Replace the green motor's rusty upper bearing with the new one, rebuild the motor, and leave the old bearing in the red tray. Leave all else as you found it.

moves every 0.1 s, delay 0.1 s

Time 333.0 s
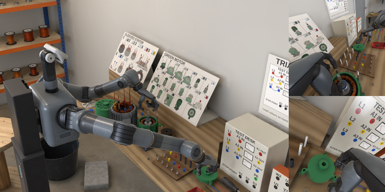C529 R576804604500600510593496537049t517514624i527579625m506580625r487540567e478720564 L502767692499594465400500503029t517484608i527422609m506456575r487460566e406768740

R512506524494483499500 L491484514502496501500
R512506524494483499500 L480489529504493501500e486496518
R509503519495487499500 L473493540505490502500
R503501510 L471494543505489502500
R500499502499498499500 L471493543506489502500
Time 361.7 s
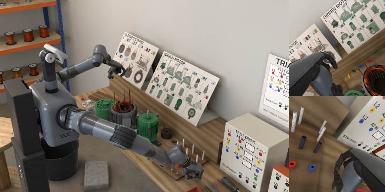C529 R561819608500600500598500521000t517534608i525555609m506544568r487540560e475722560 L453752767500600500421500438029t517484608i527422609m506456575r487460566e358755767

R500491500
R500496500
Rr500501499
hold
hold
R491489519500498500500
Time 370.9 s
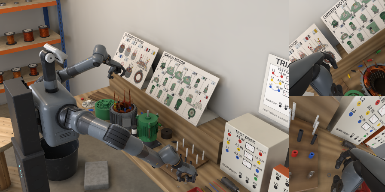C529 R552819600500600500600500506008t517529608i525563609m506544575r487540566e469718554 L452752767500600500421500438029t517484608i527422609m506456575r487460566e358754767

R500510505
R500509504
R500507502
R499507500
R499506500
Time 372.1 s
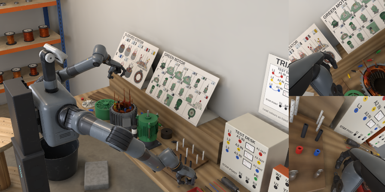C529 R552825602500600500600500506006t517531607i525562609m506544575r487540566e472722556 L452752767500600500421500438029t517484608i527422609m506456575r487460566e358754767

Ri500496500
Ri500496500
Rt500501500i500496500
Rt500502500i500496500
Rt500499500i500500501
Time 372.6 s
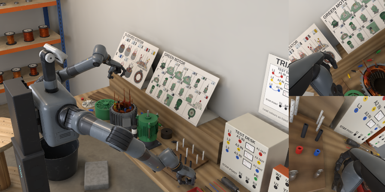C529 R552825602500600500600500506000t517534607i525556609m506544575r487540566e472722556 L452752767500600500421500438029t517484608i527422609m506456575r487460566e358754767

Rt501501499i500498499m500500499r500500499
Rt501503498i500497498m500500497r500500497
Ri500496498
R499499500m500500497r500500497
R500496500m500500497r500500497
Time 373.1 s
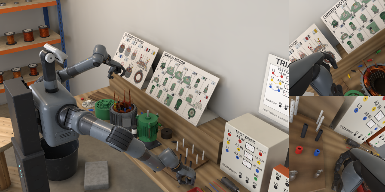C529 R552825602500600500600500506000t517534607i525556608m506544572r487540564e472721556 L452752767500600500421500438029t517484608i527422609m506456575r487460566e358754767

R500493500t500504499m500500497
R500491500m500500497r500500497
R500490500
R500489500m500500497r500501498
R500489500
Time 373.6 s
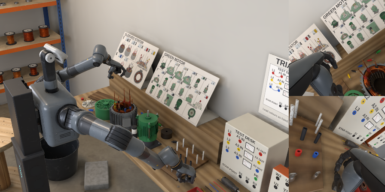C529 R552821602500600500600500506000t517534607i525555609m506544568r487540560e470719555 L452752767500600500421500438029t517484608i527422609m506456575r487460566e358754767

R500489500
R500493500m500501499r500501499
R500497500
hold
hold
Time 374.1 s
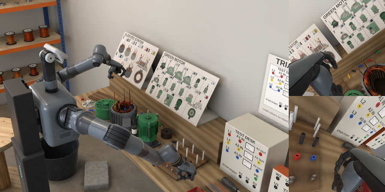C529 R552817602500600500600500506000t517534608i525555609m506545566r487542558e469718554 L453752767500600500421500438029t517484608i527422609m506456575r487460566e358754767

R490486514500498500500
R480472529500495500500
R476466536499494500500
R476467536499494500500
R477467536500493500500
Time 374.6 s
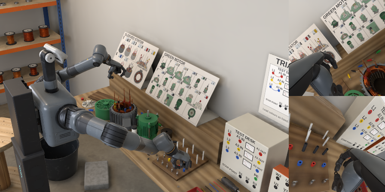C529 R542804616500600500599500514000t517534608i525555609m506545566r487542558e466714552 L452752767500600500421500438029t517484608i527422609m506456575r487460566e358754767

R477467535500493500500
R476468534500494501500
R476467536500494501500
R476466537500494500500
R476467536500494500500
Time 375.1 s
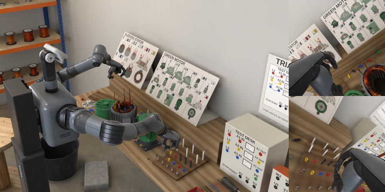C529 R530786635501600500597500525000t517534608i525555609m506545566r487542558e465710552 L452752767500600500421500438029t517484608i527422609m506456575r487460566e358754767

R476467535500493501500e506492508
R477468535500493501500e508491511
R477467536500494500500
R476470536500494500500
R474476539500494500500
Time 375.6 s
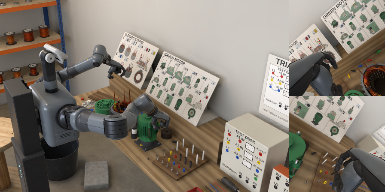C529 R517769654500600500593500536000t517534608i525555609m506545566r487542558e469707558 L452752767500600500421500438029t517484608i527422609m506456575r487460566e358754767

R472484541500494500500
R471493543500493501500
R470499545500493501500e522495535
R470503545501494500500e521496539
R470504545501494500500e519498541
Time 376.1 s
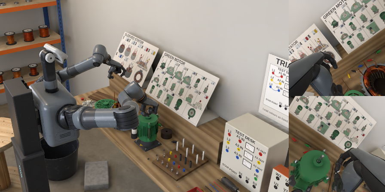C529 R501765678500600500588500547000t517534608i525555609m506545566r487542558e481704575 L453752767500600500421500438029t517484608i527422609m506456575r487460566e358754767

R471505544500494500500e517500544
R472506542500494500500
R479511530500496500500
R488515517501497500500
R496514506
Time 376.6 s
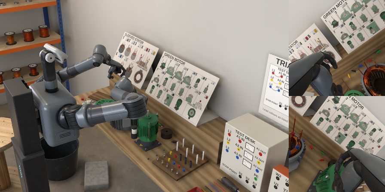C529 R489770696500600499584500555000t517534608i525555609m506545566r487542558e487706594 L452752768500600500421500438029t517484608i527422609m506456575r487460566e358754767

R499510500
R500505499
Rt502505498i500497499
hold
hold
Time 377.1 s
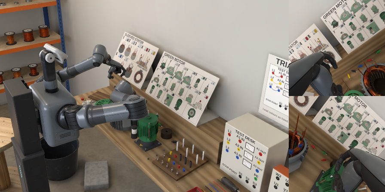C529 R489773696500600500583500555000t517535607i525556609m506545566r487542558e488708594 L452752767500600500421500438029t517484608i527422609m506456575r487460566e358754767

R499503499
R499505499
R499507500
R500506500
R500506500
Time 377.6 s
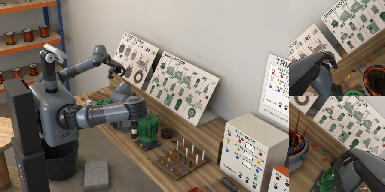C529 R489776696500600500583500555000t518535607i525556610m506545566r487542558e488709595 L453752767500600500421500438029t517484608i527422609m506456575r487460566e358754767

R500505499
R500505499
R500504500
R500504500
R500503500
